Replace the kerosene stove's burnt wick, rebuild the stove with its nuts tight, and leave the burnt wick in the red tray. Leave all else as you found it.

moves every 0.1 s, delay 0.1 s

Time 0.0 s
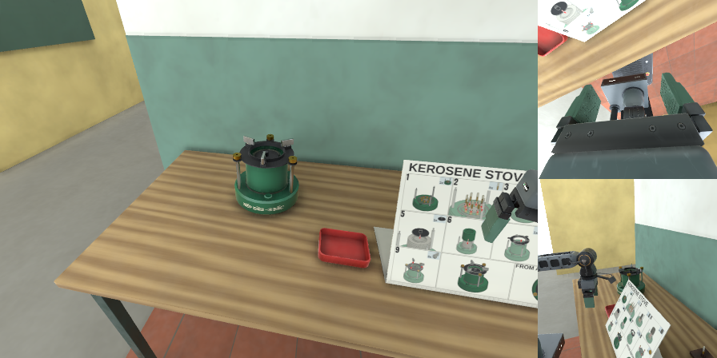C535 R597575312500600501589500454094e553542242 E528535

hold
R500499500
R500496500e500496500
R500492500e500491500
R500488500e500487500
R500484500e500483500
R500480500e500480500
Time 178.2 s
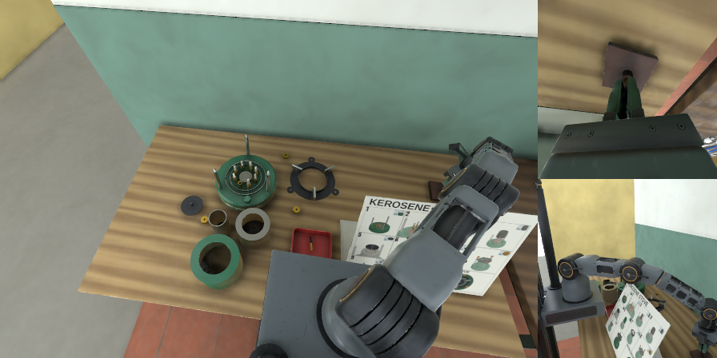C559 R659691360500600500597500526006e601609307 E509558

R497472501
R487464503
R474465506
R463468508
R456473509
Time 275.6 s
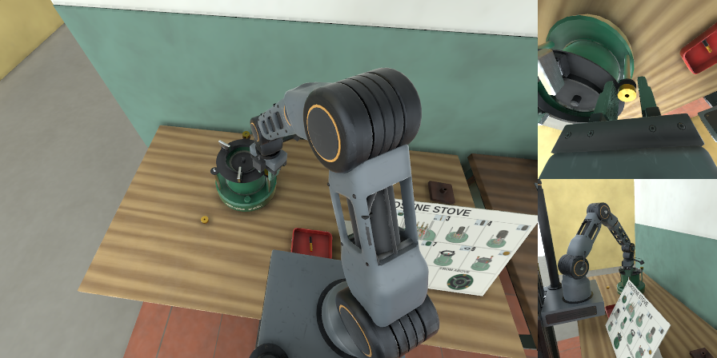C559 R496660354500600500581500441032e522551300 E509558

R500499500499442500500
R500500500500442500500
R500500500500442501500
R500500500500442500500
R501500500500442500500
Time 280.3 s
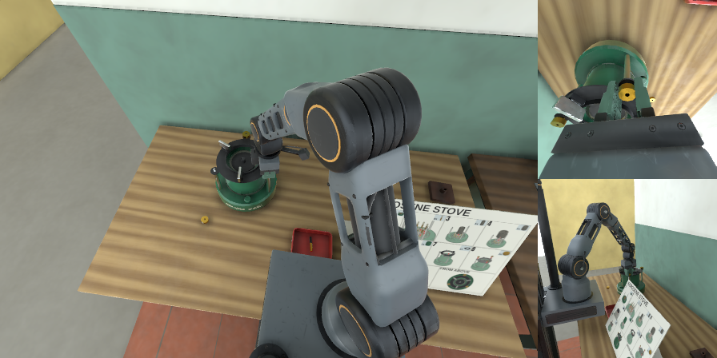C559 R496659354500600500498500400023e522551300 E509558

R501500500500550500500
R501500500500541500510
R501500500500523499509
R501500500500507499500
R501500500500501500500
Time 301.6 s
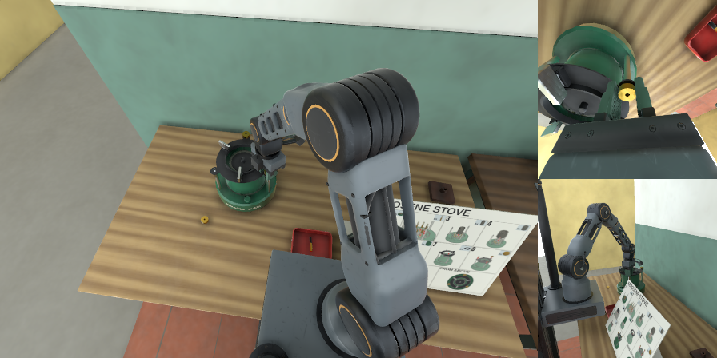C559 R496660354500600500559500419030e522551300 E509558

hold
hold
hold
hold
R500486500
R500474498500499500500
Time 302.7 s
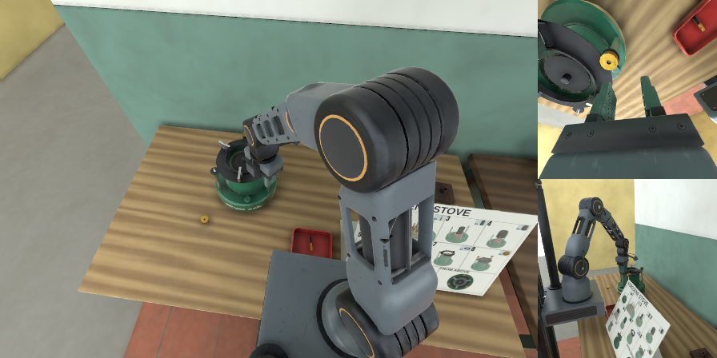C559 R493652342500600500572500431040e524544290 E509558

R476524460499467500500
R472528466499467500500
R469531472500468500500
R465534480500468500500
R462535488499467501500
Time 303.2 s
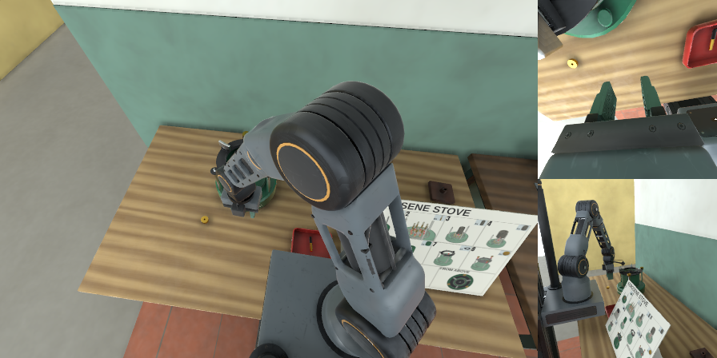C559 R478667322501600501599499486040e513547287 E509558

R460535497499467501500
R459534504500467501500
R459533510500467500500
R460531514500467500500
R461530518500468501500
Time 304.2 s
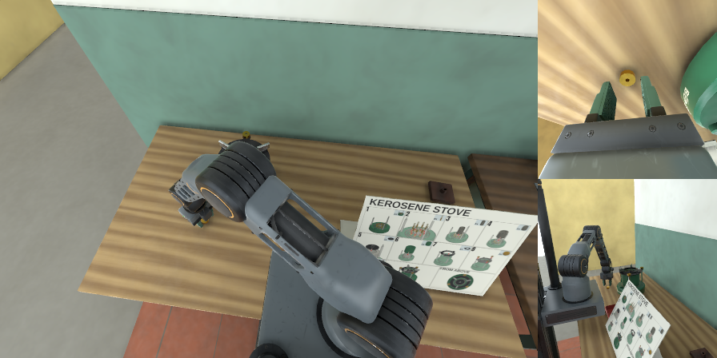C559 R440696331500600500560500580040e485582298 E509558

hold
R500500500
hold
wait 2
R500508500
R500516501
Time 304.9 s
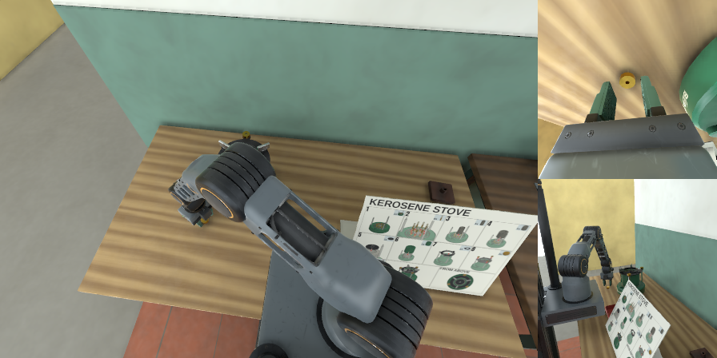C559 R440696331500600500560500580040e485583299 E509558

R500517501
R500513500
hold
R500502500
R500500500
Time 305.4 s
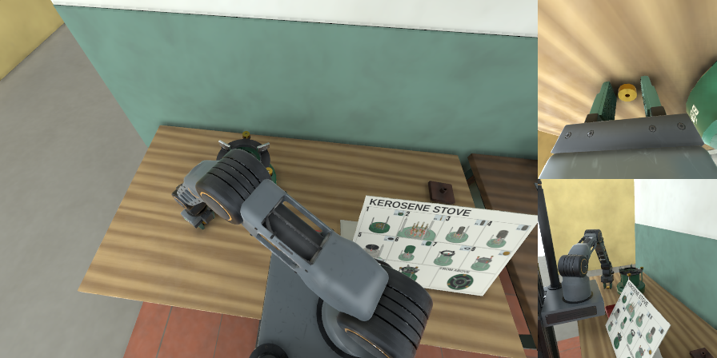C559 R440703332500600500560500580040e483588300 E509558

R501500500500500500460
hold
R500500500
hold
hold
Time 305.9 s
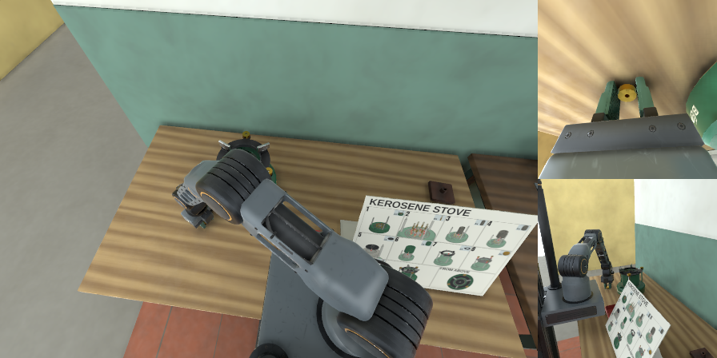C559 R440703332500600500560500580024e483588300 E509558

hold
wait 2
R500483500
R500464500
R500451500
R500448501500497500500
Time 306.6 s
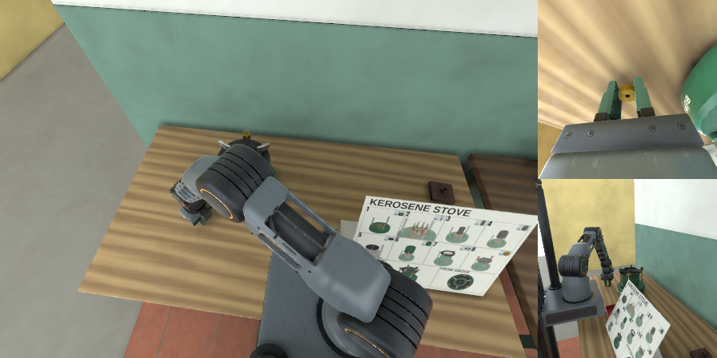C559 R440696332500600500560500580023e485582299 E509558

R501451503500483500500
R503456505499467500500
R504463507499456500500
R504468508500450499500
R505471510500446499500
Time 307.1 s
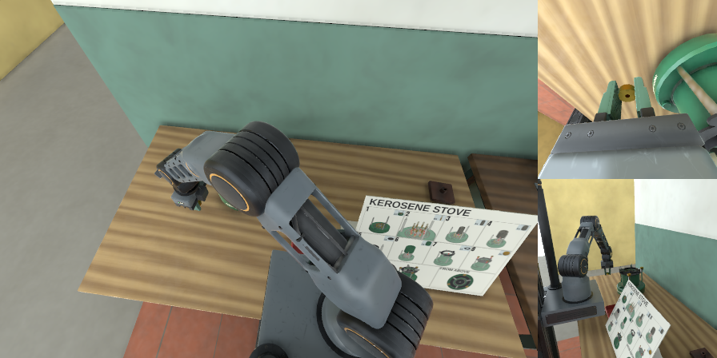C559 R441671333499600500520500598023e492566294 E509558

R507473513500445500500
R510476517499446500500
R511478520499446500500
R512483523500446500500
R514487525500446500500
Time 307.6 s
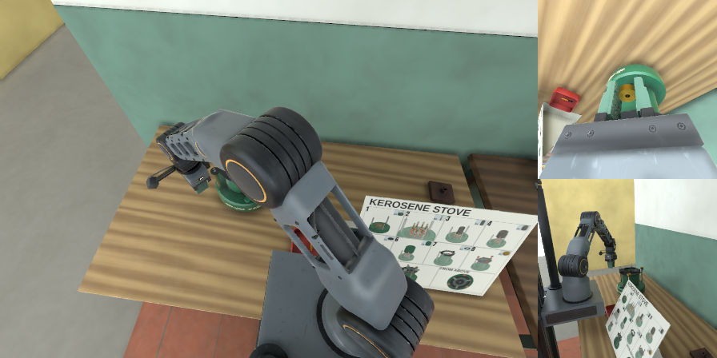C559 R446656341500600500426500567023e498561295 E509558

R515491526500446500500
R514496525500449501500
R511499520500460500500
R508501514500473500500
R504501507500486500500
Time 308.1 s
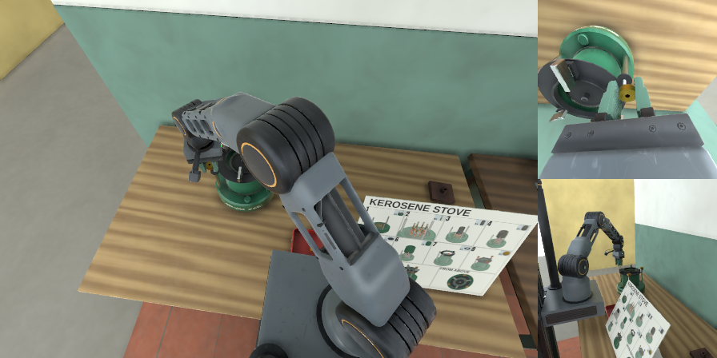C559 R453652354500600500402500480023e502562300 E509558

hold
hold
R500500500500500500500
R500500500
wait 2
R500508499
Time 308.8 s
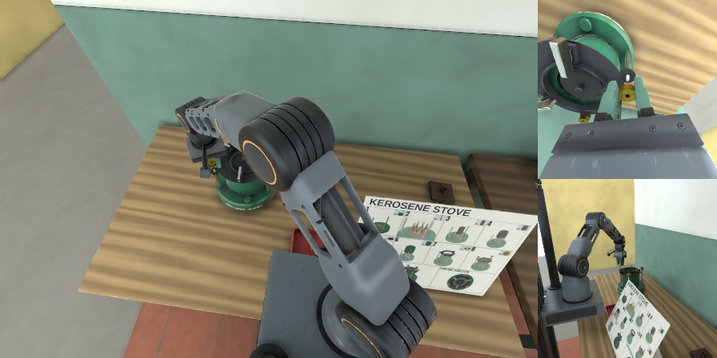C559 R454653356500600500405500468023e503563301 E509558

R500516498
R500516499
R500512499
R500507500
R500502500
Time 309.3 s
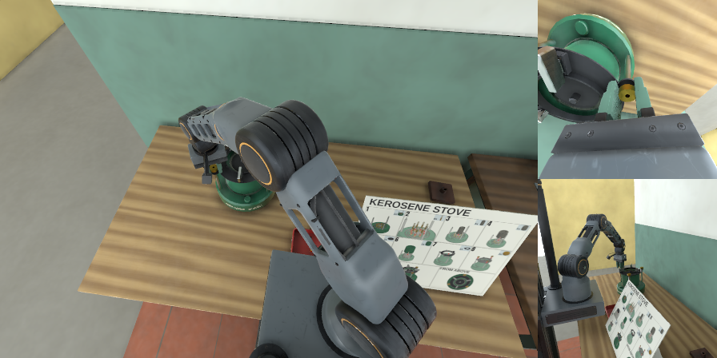C559 R454659356500600500405500468023e501565302 E509558

hold
hold
R500501500500516500500
R500501500500535500500
R500501500500547500500
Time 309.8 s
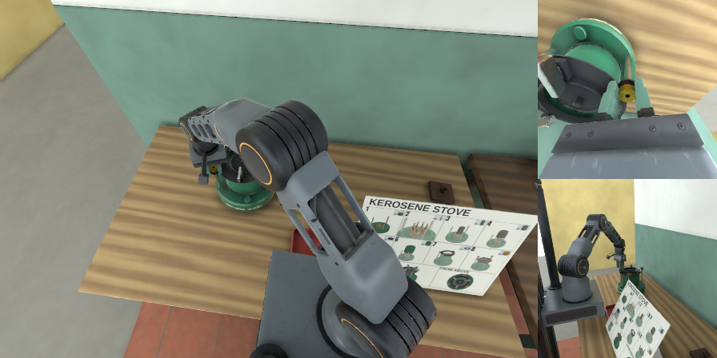C559 R454659356500600500401500484023e501565303 E509558

R500501500500555500500
R500501500501558500500
R500501500501559500500
R500501500500559500500
R500501500500559500500
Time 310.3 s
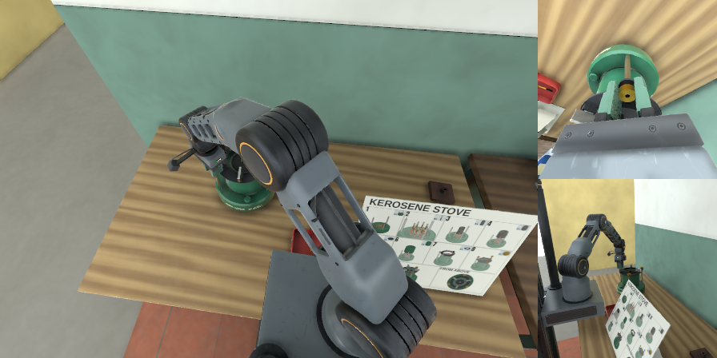C559 R454659356499600500437499578023e501565302 E509558

R500501500500559499500
R500501500500558499500
R500501499500559500500
R501501499500559500500
R501501499500558499500
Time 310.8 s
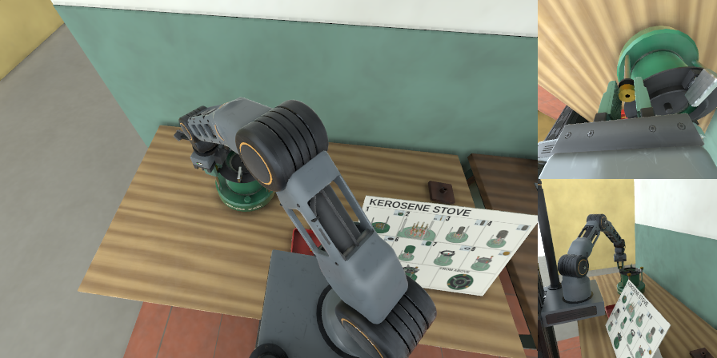C559 R454659356499600500542500591023e501565302 E509558

R501501499500558499500
R500501499500559500500
R500501499500559500500
R500501499500559499500
R500501499500558499500
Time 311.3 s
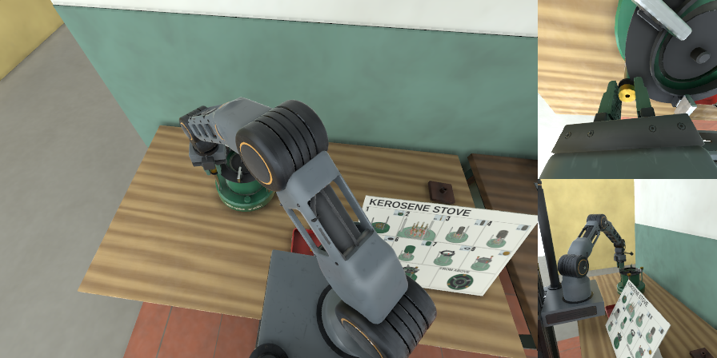C559 R454659356499600500600501502023e501565303 E509558

R500501499500558499500
R500501499500558499500
R499501499500558499500
R499501499500558500500
R499501499500559500500
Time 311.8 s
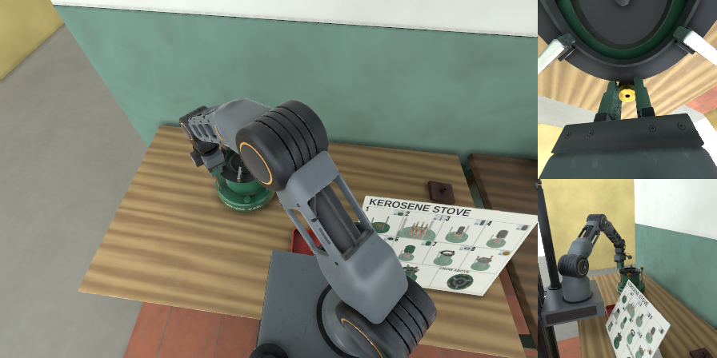C559 R454659356499600500547500412023e501565303 E509558

R499501499500557500500
R499501499500550500500
R499501499500541499510
R499501500500524499509
R499501500500508500500
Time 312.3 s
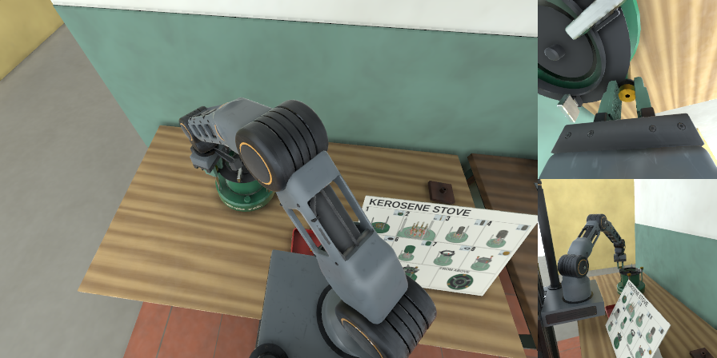C559 R454659356500600500458500409023e501565303 E509558

hold
hold
hold
hold
hold
R501500500500483500500
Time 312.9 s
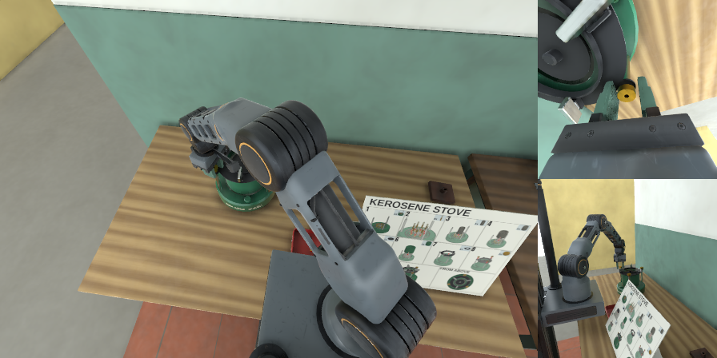C559 R454660356500600500456500410032e501565303 E509558

R501500500500465500500
R500499500500453500500
R500499500499446500500
R499500500499443500500
R500500500500442500500
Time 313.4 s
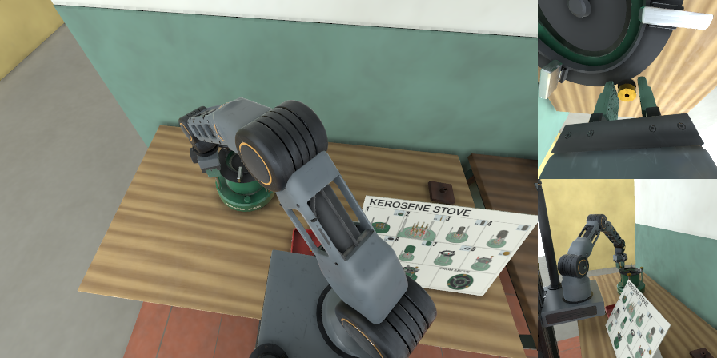C559 R454659356500600500532500405032e501565303 E509558

R500500500500441500500
R500500500499441500500
R500500500499442500500
R500500500500442501500
R500499500500442501500
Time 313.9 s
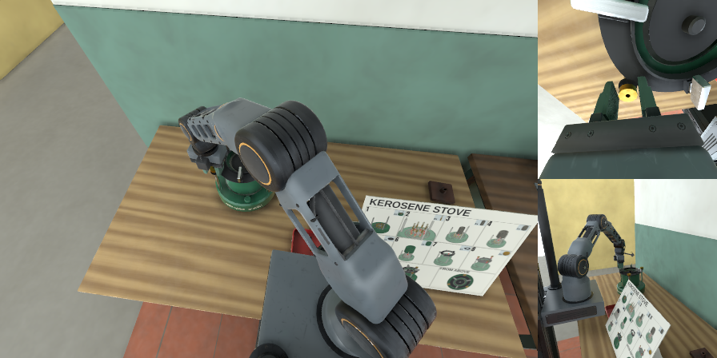C559 R454659356500600500600500498032e501565303 E509558

R501499500499442500500
R500500500500442500500
R500500500500442500500
R500500499500442500500
R500500500500442500500
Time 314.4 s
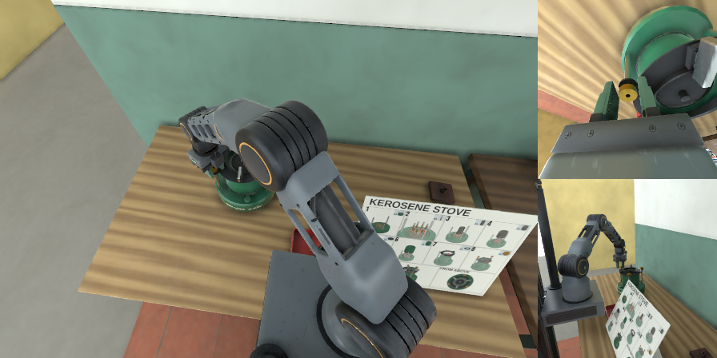C559 R454659356500600500556500583032e501565303 E509558

R500500500500442500500
R500499500499441500500
R501500500499442500500
R501500500500442500500
R500500500500442500500
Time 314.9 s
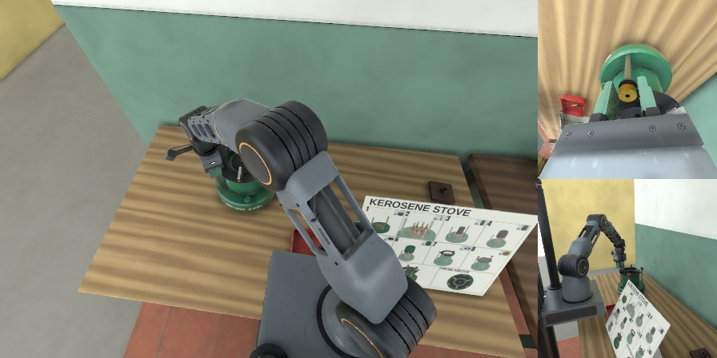C559 R454659356500600500451500587032e501565303 E509558

R500499500500442500500
R500500500500442500500
R500500500500443501500
R500500500499449500500
R500499500499459500468
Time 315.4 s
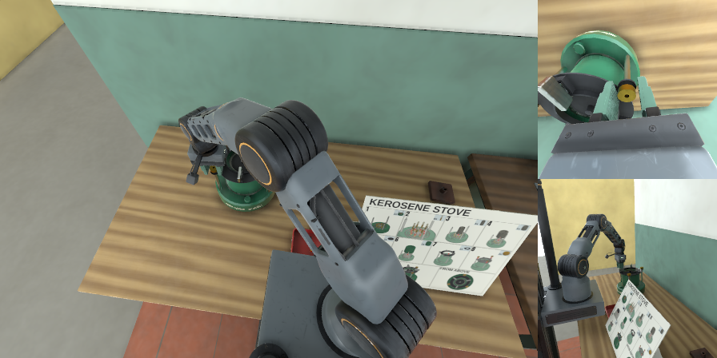C559 R454659356500600500400500496032e501565302 E509558

R500500500500477500500
hold
R500500500500499500500
hold
hold
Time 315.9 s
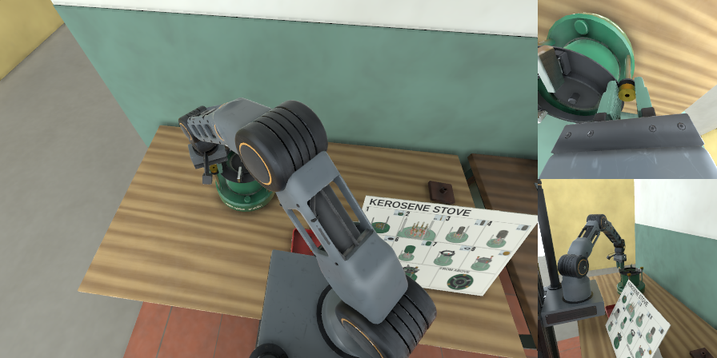C559 R454659356500600500405500467024e501565303 E509558

hold
hold
R500500500500517500500
R500500500500535500500
R500500500500547500500
R500500500501554500500
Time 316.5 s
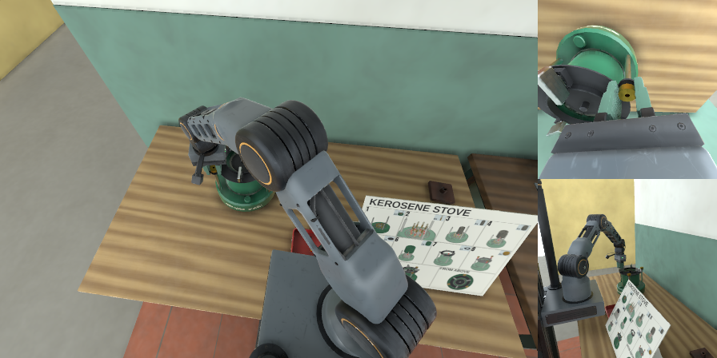C559 R454659356500600500400500502023e501565303 E509558

R500500500501558500500
R500500500501558500500
R500500499500558500500
R500500499500558499500
R500500499500558499500
